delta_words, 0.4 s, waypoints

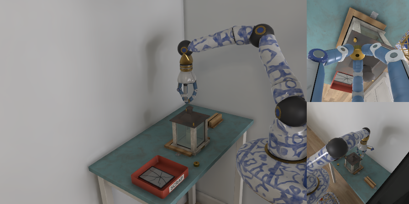R 126 558 1280, 0 100 -1, 71 -1 -71, 17, tips 0 -16 146, 13 8 146, -16 9 146. Base. Camera 773, -3 40 92, 100 7 0

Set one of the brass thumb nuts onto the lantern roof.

R left 5 down 9 away 1 ccw 1 close 15t500508497i489494494m512493494 B500500500
